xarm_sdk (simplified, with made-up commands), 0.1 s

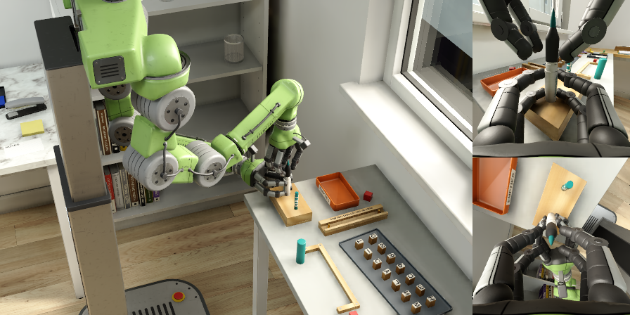R 452 -55 130, 0 0 -100, -91 -42 0, 25, tips 19 -20 146, 18 21 146, -18 21 147, -18 -21 147. L 457 -68 67, 58 -82 0, -82 -58 0, 12, tips 18 14 145, 18 -14 146, -18 -15 146, -18 14 145. Base. Camera -183 -1490 1382, 25 75 -61, 95 -33 -1
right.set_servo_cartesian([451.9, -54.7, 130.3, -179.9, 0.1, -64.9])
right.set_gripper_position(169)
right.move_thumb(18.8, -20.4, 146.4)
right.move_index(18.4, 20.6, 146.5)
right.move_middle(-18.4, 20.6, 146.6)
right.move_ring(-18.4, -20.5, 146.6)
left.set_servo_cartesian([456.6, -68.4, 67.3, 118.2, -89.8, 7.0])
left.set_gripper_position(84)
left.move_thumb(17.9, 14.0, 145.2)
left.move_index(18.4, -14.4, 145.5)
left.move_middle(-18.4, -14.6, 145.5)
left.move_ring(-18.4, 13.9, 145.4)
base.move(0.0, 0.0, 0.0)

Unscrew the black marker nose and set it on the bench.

right.set_servo_cartesian([459.9, -53.6, 129.8, -180.0, 0.1, -93.4])
right.set_gripper_position(170)
right.move_thumb(18.8, -20.5, 146.4)
right.move_index(18.4, 20.6, 146.0)
right.move_middle(-18.4, 20.1, 146.1)
right.move_ring(-18.4, -20.1, 146.1)
left.set_servo_cartesian([456.5, -68.5, 66.7, 140.2, -89.8, -15.1])
left.set_gripper_position(3)
left.move_thumb(17.8, -14.9, 128.2)
left.move_index(19.4, 26.6, 118.5)
left.move_middle(-17.4, 26.5, 118.6)
left.move_ring(-17.4, -28.0, 114.5)
